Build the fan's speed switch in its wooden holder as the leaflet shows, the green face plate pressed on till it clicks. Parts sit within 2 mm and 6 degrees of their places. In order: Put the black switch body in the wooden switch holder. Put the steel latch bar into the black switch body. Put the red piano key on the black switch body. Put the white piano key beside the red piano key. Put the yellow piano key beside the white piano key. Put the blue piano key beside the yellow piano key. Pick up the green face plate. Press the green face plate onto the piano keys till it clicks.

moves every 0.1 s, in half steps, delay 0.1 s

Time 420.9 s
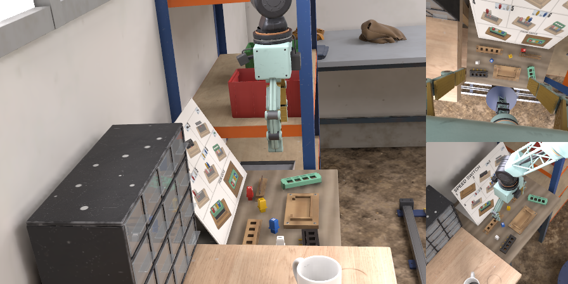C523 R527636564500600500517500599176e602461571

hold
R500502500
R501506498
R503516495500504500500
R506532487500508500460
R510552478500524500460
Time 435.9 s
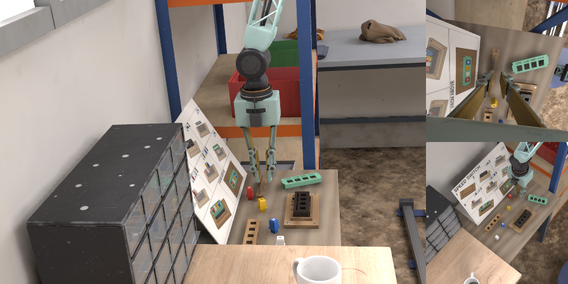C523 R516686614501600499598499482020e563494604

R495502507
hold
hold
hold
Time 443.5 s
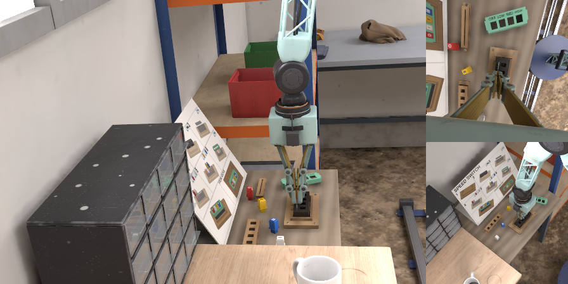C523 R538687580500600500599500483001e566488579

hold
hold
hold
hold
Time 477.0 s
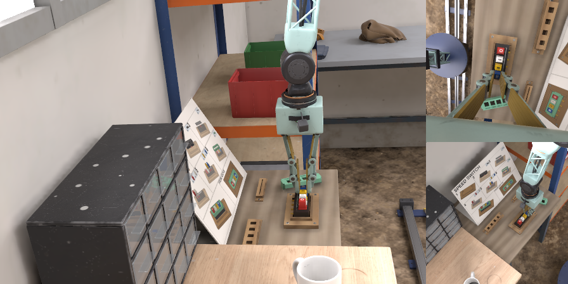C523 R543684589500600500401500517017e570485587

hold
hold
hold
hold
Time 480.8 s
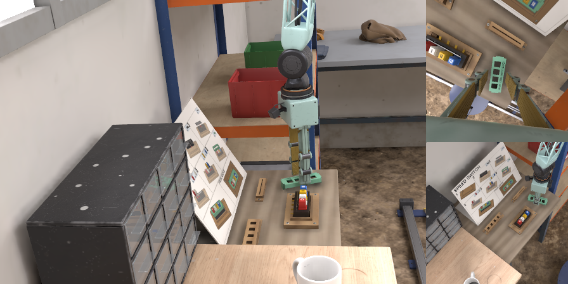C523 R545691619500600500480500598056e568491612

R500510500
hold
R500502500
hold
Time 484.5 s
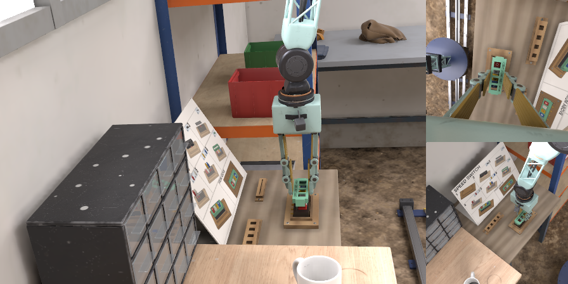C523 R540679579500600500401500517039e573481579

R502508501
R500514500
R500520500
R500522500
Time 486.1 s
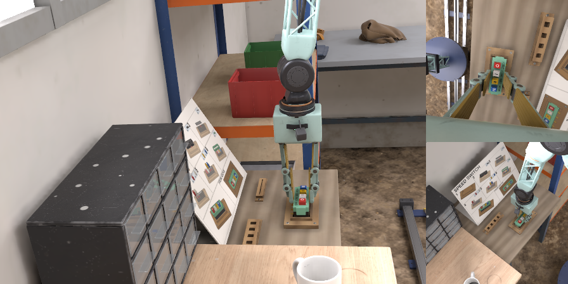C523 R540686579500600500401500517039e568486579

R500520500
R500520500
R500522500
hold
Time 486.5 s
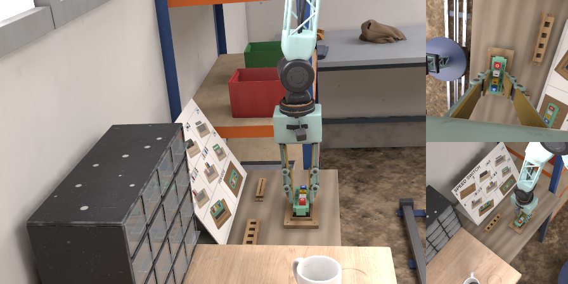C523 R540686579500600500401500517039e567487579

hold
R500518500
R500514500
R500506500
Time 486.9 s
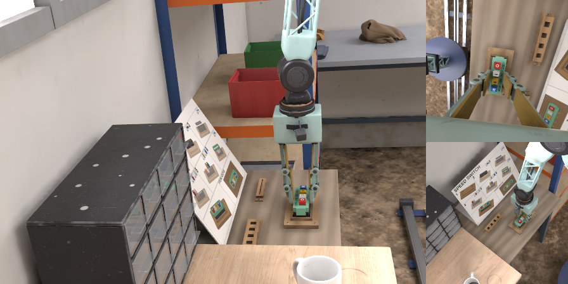C523 R540686579500600500401500517039e568487579

R500502500
R500498500
R500494500
hold
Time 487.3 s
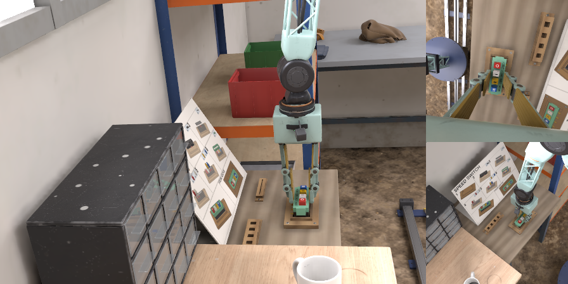C523 R540686579500600500401500517039e568486579

R500494500
hold
hold
hold
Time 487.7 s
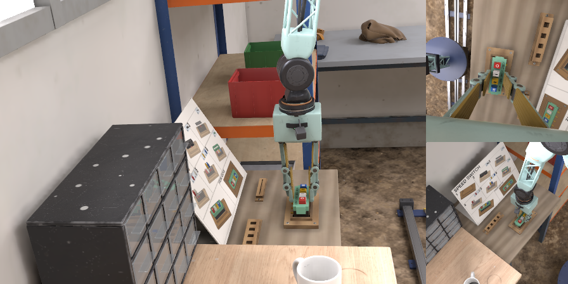C523 R540685579500600500401500517039e568486579

R500502500
hold
R500504500
hold
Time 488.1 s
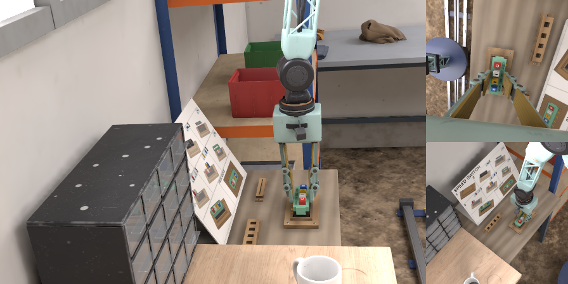C523 R541685579501600500401501517039e568486579

R500504500
hold
hold
hold
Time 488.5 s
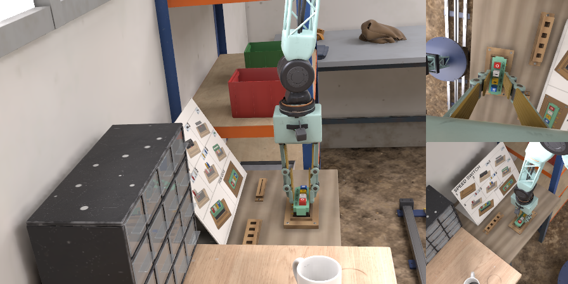C523 R541686579500600500401500517039e568486579

R500502500500500500513
hold
hold
hold
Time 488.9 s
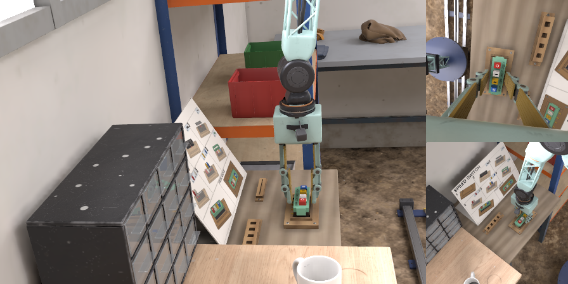C523 R541686579500600500401500517052e567487579

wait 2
R500496500
R500488500
R500472500
R500454500
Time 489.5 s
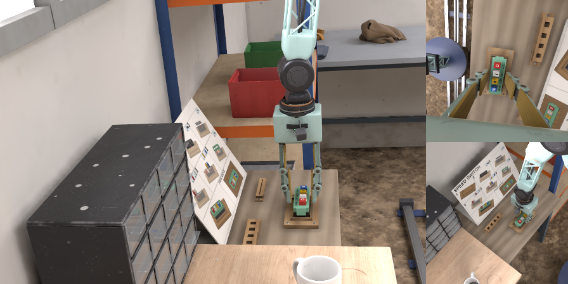C523 R541684579500600500401500517052e570484579

R500438500
R500428500
R500432500
R500444500
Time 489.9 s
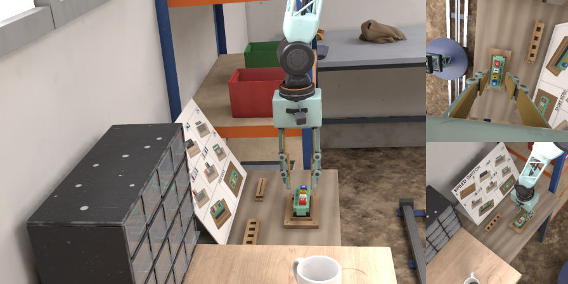C523 R541671579500600500401500517052e582474579

R500466500
R500484500
hold
hold
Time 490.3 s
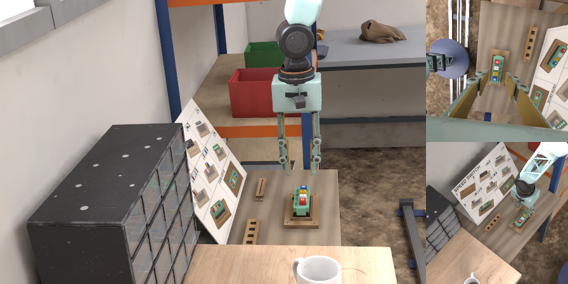C523 R540665579500600500401500517052e586471579

R500500500
hold
hold
hold
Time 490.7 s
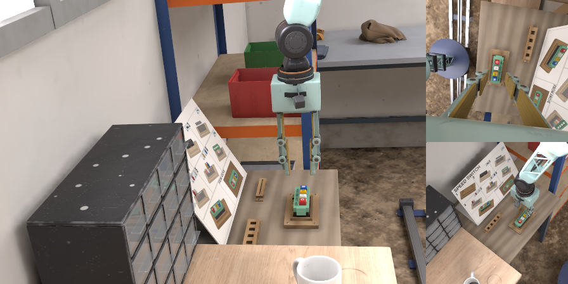C523 R540665579500600500401500517052e586471579

hold
hold
hold
hold
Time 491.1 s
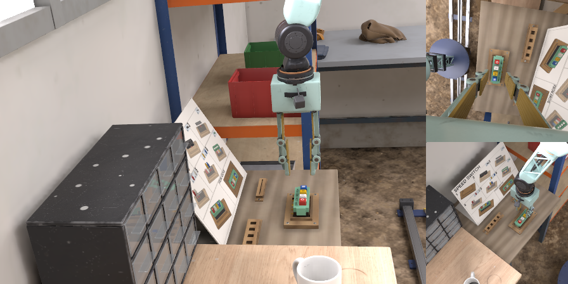C523 R540665579500600500401500517052e586471579

done
